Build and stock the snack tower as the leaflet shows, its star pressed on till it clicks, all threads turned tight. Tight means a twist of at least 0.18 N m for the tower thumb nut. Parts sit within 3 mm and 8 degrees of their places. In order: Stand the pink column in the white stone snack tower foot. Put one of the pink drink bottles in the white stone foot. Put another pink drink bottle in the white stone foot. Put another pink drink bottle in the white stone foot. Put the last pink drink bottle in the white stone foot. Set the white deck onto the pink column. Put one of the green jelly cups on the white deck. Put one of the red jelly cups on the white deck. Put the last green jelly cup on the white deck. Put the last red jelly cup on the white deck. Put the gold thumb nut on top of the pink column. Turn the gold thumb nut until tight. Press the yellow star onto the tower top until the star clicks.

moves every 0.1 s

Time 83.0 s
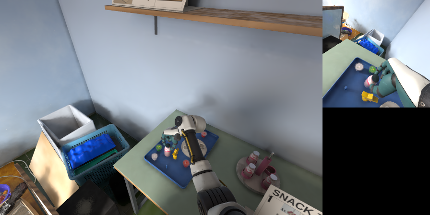C539 R508668375489598487423500564017t515525624i515569625m506543574r490540566l479539559e539626289 E486537

Rt500503500i500496500
Rt500503500i500496500
Rt500499500i499500500
Rt500504499i500495499m500500499
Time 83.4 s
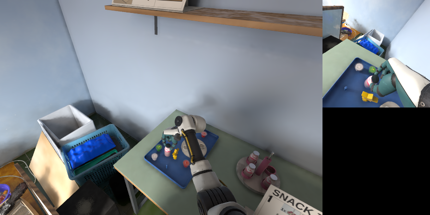C539 R508668375489598487423500564015t515526624i515567626m506543574r490540566l479539559e539626289 E486537

Rt500509498i501491498m500500497r500500497l500500498
Rt501513497i502487497l501500497
R500496499m500500497r500500497
R501484500500501500500t501513497i502487496m500500497r500500497l501501497
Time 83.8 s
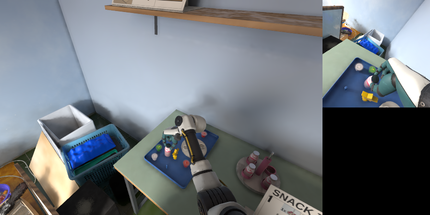C539 R508667375489598487424500564012t515527624i515566625m507543571r490540563l479539557e539626289 E486537

R503469502500503500500m500500497r500500497
R509456508500506500500m500500497l500500498
R517452514500509500500m500500497r500500497l500500498
R526455519500511500500
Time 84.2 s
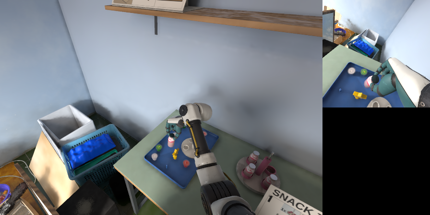C539 R514650380487598488431500572012t515527624i515565625m507543567r490540559l479540554e541623292 E486537

R533461522500512500500m500500497r500501497l500501498
R539466522500510500500
R544471521500507500500
R547475518m500501498r500501499l500501499
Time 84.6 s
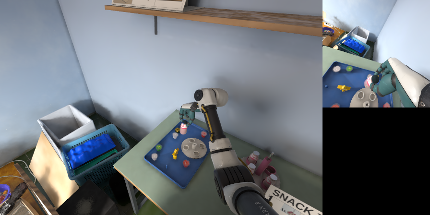C539 R531637390486598490441500580012t515527624i515565625m507543565r490541557l478541552e551615300 E486537

R550479514500499500500
R552483509500496499500
R554487504501493499500t502513497m500501499r499501499
R555490498501491500500
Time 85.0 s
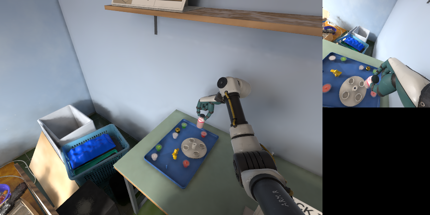C539 R553631394487599489435500576013t515527624i515565625m507545563r490542556l478542551e564604306 E486537

R555492493500490500500
R554495487500491500500
R554497483500491500500
R552500479500493500500
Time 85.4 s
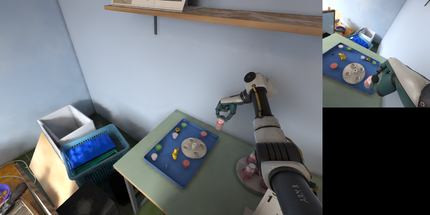C539 R577631389488598487425500566013t516527624i515565625m507545563r490542556l478542551e576595306 E486537

R551501476500495500500
R549503472
R548504469
R546505467500502499500
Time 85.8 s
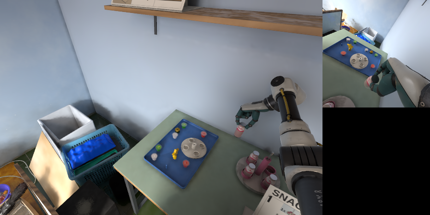C539 R598633378489598487423500564013t516527624i515565625m507545563r490542556l478542551e588591300 E486537

R545507466500505500500
R543510465500507500500
R542512463500509500500
R540515462500511500500
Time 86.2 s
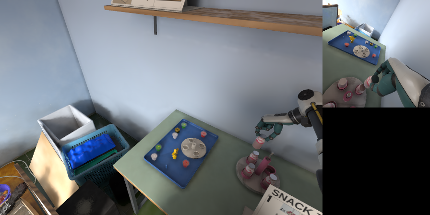C539 R616638364487598488431500572013t516527624i515565625m507545563r490542556l478542551e603590285 E486537

R538518462500513500500
R532524465500514500500
R527530469500514500500
R517532478500511500500
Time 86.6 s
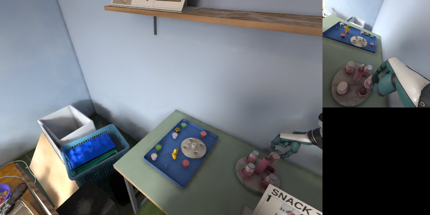C539 R630650351485598490447500584013t516527624i515565625m507545563r490542556l478542551e614583270 E486537

R508528487500507500500
R501517494
hold
hold
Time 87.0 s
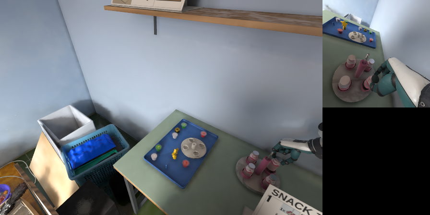C539 R631657349485598491450500587013t516527624i515565625m507545563r490542556l478542551e614586268 E486537

hold
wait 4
Rt500514496i501489497r500501500l500500499
R497497498
hold
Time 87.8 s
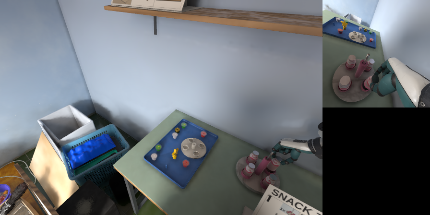C539 R631657349485598491450500587013t515528624i515566625m507545563r490542556l478542551e614586268 E486537

hold
hold
R497502498500500499500
R497506498499500498500
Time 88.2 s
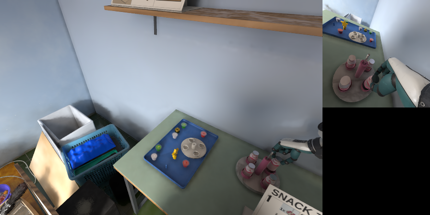C539 R631657349485598491450500587013t515528624i515566625m507545563r490543556l478542551e614586267 E486537

R497508498499500498500
R498507499
R499509499
R498510498
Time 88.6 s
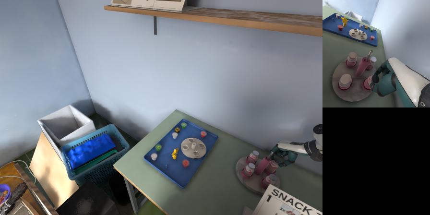C539 R631662349487599490450502586013t515528624i515566625m507545563r490543556l478542551e613589269 E486537

R497507498
hold
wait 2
Rt501506499i501494499
Rt499500500i500499500
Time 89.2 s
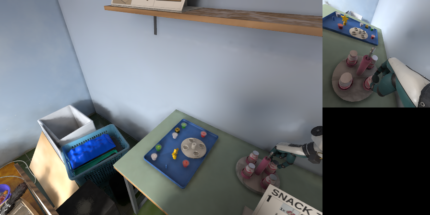C539 R631664349487599490450502586013t515528624i515566625m507545563r490543556l478542551e612591269 E486537

Rt500498500i500502500
Rt500496500i500504500
Rt500493500i500508500m500499503r500499502l500499501
Rt500493500m500499506r500499504l501498505
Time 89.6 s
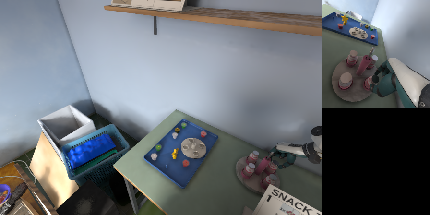C539 R631664349487599490450502586019t515524624i515570626m507545563r490543556l478541551e612591269 E486537

Rt500495500i500504500l501499504
Rt500498500m500500506r500499506l501498504
Rm499500506r500499505l501499504
Rl500499504
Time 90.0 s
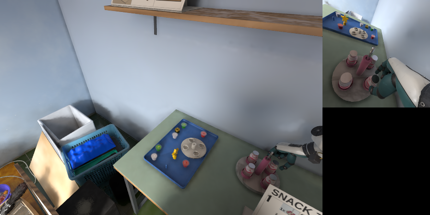C539 R631664349487599490450502586025t515519624i515574626m507544571r490541563l479539556e612591269 E486537

Rr500499503l500501503
Rr500500502l500500502
Rm500500501
hold
R499491499
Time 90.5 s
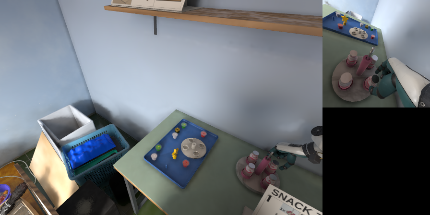C539 R631664349487599490450502586025t515519624i515575626m506544574r490541566l478539560e612591269 E486537

R501480500499500501500
R503467501498500503500
R504456502497500506500
R502451501496500509500
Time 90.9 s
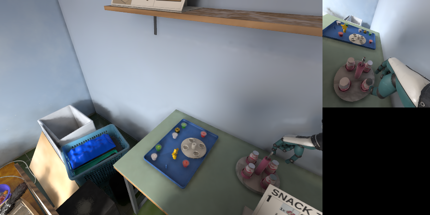C539 R633650350481597487450502586025t515519624i515575626m506544574r490541566l478539560e613586271 E486537

R498449498496500509500
R495450496496500509500
R495450495495500509500
R496456496496501508500
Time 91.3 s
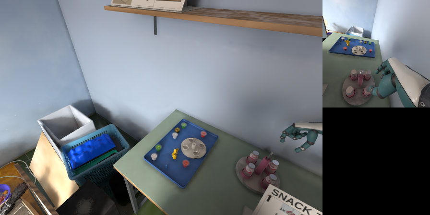C539 R632629349468593481450500586025t515519624i515575626m506544574r490541566l478539560e614579275 E486537

R497465496497500506500
R497477497498500504500
R496489498
hold
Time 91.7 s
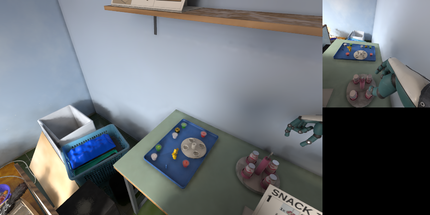C539 R631622349463591479450500587025t515519624i515575626m506544574r490541566l478539560e613576277 E486537

R497498497
hold
hold
Rt500499500i500501500m500500501
Rt500493501i501509501m500501512
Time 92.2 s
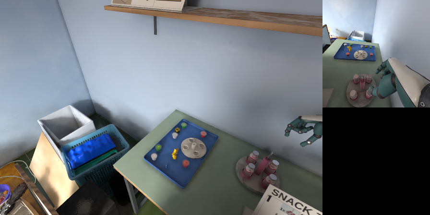C539 R631621349464591479450500587026t515519624i515576626m506544574r490541566l478539560e613576277 E486537

Rt500482501i502519501m499513534
Rt500474500i505523500m498544548
Rt501475498i507521498m498557539
Ri507513497m501545517
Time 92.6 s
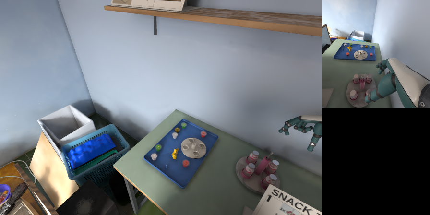C539 R631622349464591479450500587089t515492624i521602625m504589626r490541566l478539560e613576277 E486537

Rm502526502
Rt500498499m502511499
hold
hold
hold
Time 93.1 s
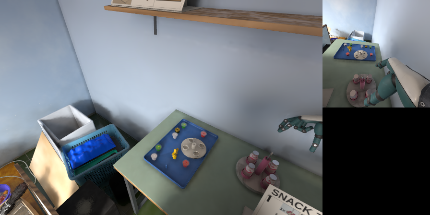C539 R631622349464591479450500587096t515488623i524601626m506606625r490541566l478539560e613576277 E486537

B500503500
B499514500
B497528500
B495541501
